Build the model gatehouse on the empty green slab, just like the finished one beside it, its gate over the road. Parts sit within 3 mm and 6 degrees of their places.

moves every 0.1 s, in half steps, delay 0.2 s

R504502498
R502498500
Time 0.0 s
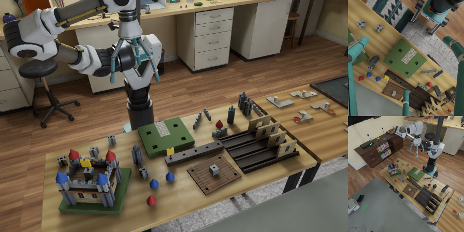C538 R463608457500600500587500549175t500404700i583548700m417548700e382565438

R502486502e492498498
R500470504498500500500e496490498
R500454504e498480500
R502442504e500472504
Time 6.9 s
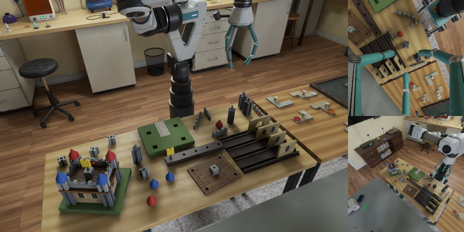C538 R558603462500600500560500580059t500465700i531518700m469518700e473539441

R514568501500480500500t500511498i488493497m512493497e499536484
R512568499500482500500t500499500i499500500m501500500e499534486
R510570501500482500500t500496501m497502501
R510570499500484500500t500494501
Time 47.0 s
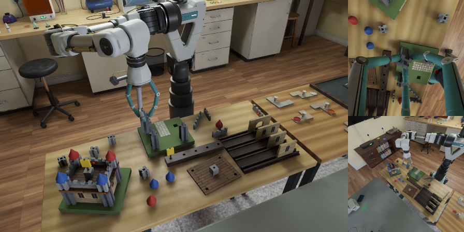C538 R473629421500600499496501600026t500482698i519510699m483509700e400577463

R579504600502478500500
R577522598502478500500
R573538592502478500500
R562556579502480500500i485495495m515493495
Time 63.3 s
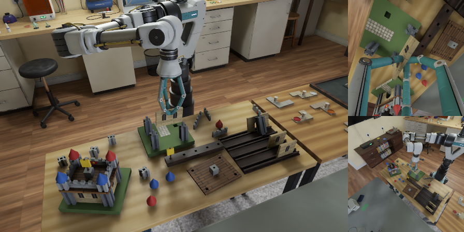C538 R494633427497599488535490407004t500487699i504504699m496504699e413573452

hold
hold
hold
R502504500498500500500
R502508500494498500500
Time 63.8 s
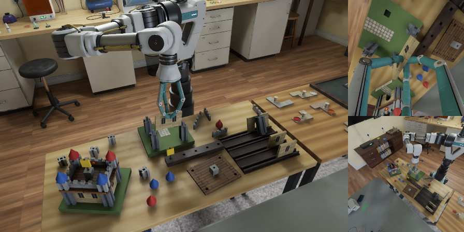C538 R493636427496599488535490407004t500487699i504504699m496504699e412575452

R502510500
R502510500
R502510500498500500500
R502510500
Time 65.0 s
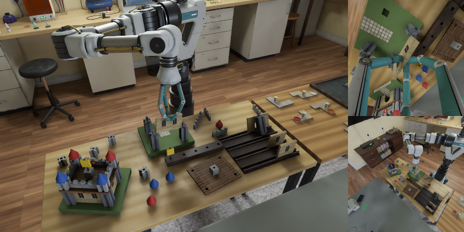C538 R493640427497599484536486408004t500487699i504504699m496504699e411576453

R498510498502500496500
R496512498502500494500
R496514496502500492500
R496516496502500492500
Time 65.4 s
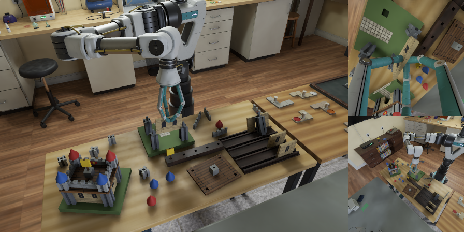C538 R493641427498599485535487407004t500487699i504504699m496504699e410576453

R496516496502500494500
R498516496502500494500
R500514498
R502514498
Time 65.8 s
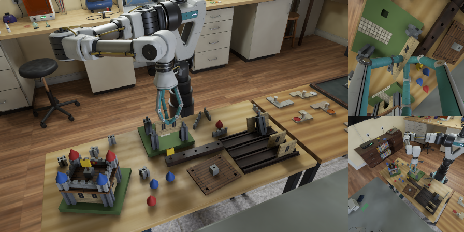C538 R492643426502599486535487407004t500487699i504504699m496504699e407577456

R502514498
R502516498
R502516498
R504516500
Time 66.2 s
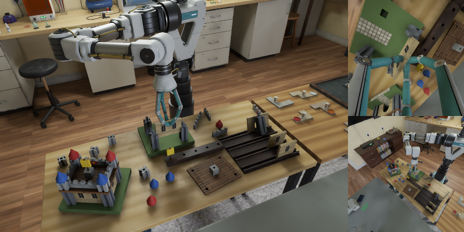C538 R492646426504599487535486407004t500487699i504504699m496504699e406578457

R504514500
R504514500
R502514498
R502516498
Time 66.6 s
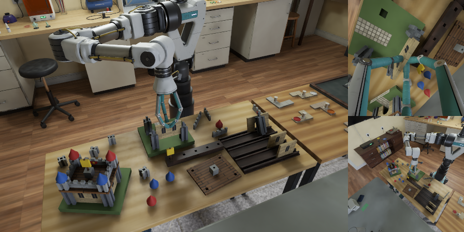C538 R492648426504599487535486407004t500487699i504504699m496504699e406579457

R502516498
R502516500
R502514500
R502514498
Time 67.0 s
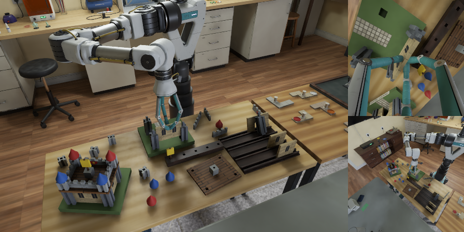C538 R492650426504599487535486407004t500487699i504504699m496504699e406579457

R504514498
R504516498
R504516500
R502516500
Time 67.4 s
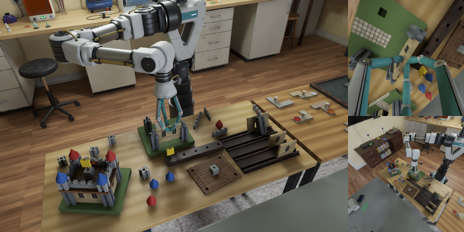C538 R492653426504599487535486407004t500487699i504504699m496504699e406580457

R502514500
R502514498
R502514498
R502512498
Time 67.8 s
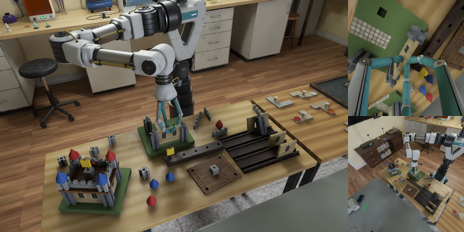C538 R492655426504599487535486407004t500487699i504504699m496504699e406580457

hold
R504506498
hold
hold
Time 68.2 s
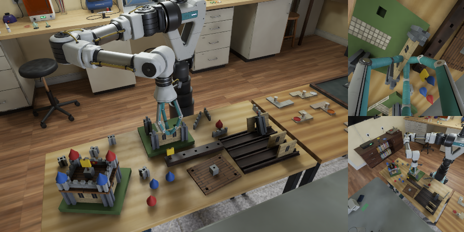C538 R492656426504599487535486407004t500487699i504504699m496504699e406581457

hold
Rt500509497i490493495m510493495
Rt500502499i500499498m500499498
Rt500493500i511505500m489505500
Rt500490501i515507501m485507501
Rt500490501i516508502m484508502
Rt500495501i508504501m492504501
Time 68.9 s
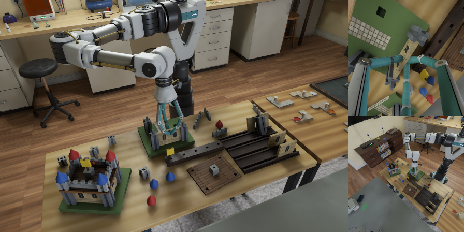C538 R492657426504599487535486407008t500486699i506505698m494505698e406581457

Rt500499500i502501500m498501500
hold
R502496500
R502484502
R502470500508500502500
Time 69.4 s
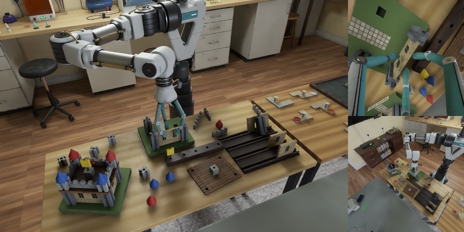C538 R492657426504599487535486407034t500477700i520512699m480512699e406581457

R502460494522500507500
R505462490528500507500
hold
R504490496
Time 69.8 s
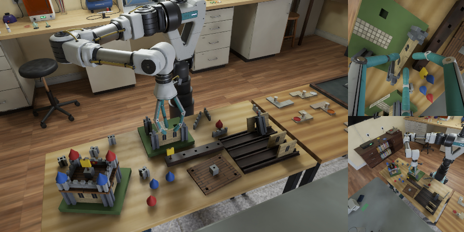C538 R492652427503600491535491407034t500477700i520511699m480511699e407580456

R502498498502500502500
hold
R504502498
Rt500502501i505503500m495503500
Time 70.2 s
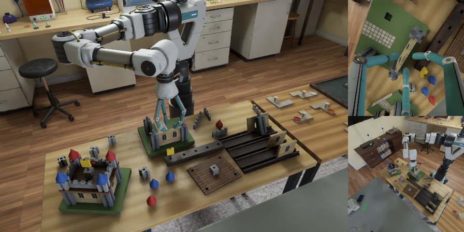C538 R492649426500600500535500406034t500477700i520511699m480511699e410579454

Rt500508498
Rt500508498
Rt500508498
Rt500508497
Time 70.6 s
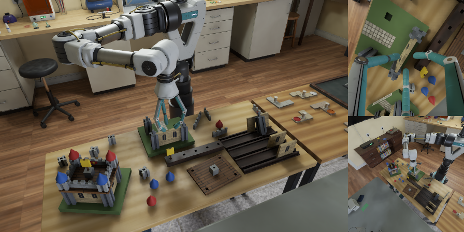C538 R492649426500600500535500406038t500479700i524514699m476513699e411579453

Rt500508497
Rt500508497
Rt500508497
Rt500508497
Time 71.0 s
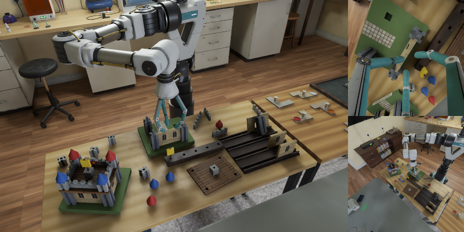C538 R492649426500600500535500406032t500491696i525514699m475514699e411579453

Rt500508497
Rt500508496
Rt500508496
Rt500508496
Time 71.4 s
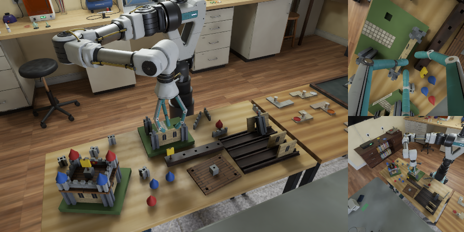C538 R492649426500600500535500406027t500501692i525514699m475514699e411579453

Rt500507496
Rt500507496
R506494500t500507496
R514480503498500500500t500507496
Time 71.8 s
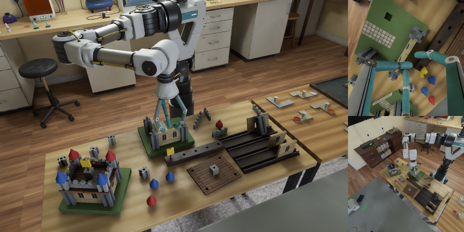C538 R492649426500600500535500406033t500511687i525514699m475514699e411579453

R534472508496500498500t500507495e498482502
R557476515494500498500t500507495
R581486522490500497500t500507495
R599494527488500495500t500507495
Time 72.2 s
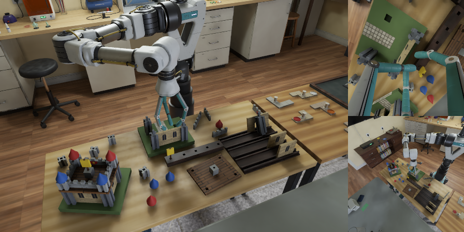C538 R494646427500600499535499406039t500520682i525514699m475514699e412578452

R612500534486500495500t500507495
R622502537484500493500t500506495
R628504539482500493500t500506495e588480457
R630504539482500493500t500506494
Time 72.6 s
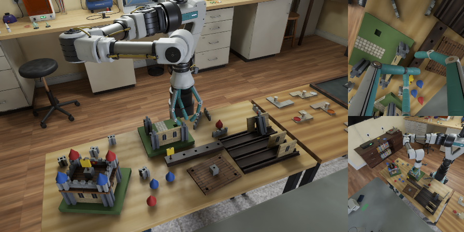C538 R509644431502600492535492407045t500529675i525514699m475514699e422575445

R630502539480500491500t500506494
R630502541480500491500t500506494
R628504541480500491500t500505495
R630504541480500491500t500505496e627476481
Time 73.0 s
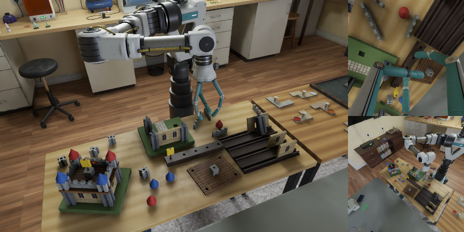C538 R531644437506598482534481408051t500537668i525514699m475514699e441572437

R630504539480500491500t500504497
R630504539480500493500t500504497
R626504539482500493500t500504497
R622504537484500493500t500504497
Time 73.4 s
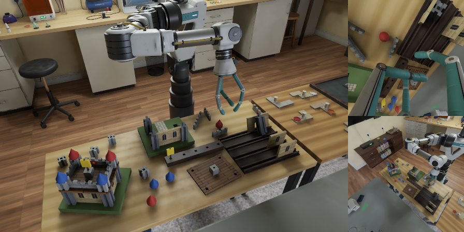C538 R554644443511595470533468411055t500543662i525514699m475514699e465569432

R610508532486500493500t500504497
R599516529488500493500t500504497
R577530522490498495500t500504497
R553544511492498496500t500504497
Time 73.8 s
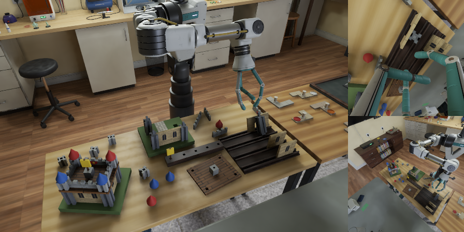C538 R575644449514591461531459415058t500548658i525514699m475514699e489568434

R532550502
R517546491
R511534489
R506522492500500500500
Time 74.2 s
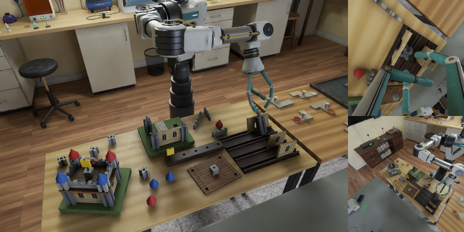C538 R585650452516589457531454417061t500553655i525514699m475514699e500571436

hold
hold
hold
hold
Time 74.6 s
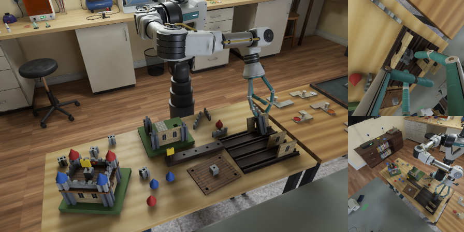C538 R586654450516588456531453417062t500553654i525514699m475514699e501573436

R502506496
R504512494
R504514492
R504516492
R506516492
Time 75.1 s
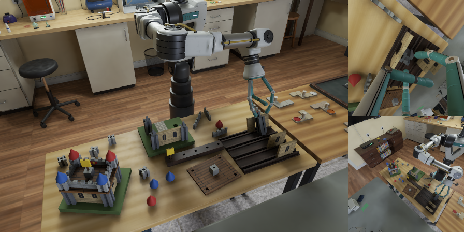C538 R586655450516588456531453417062t500553654i525514699m475514699e501574436

R506516492
R506516492
R506514492
R504514492
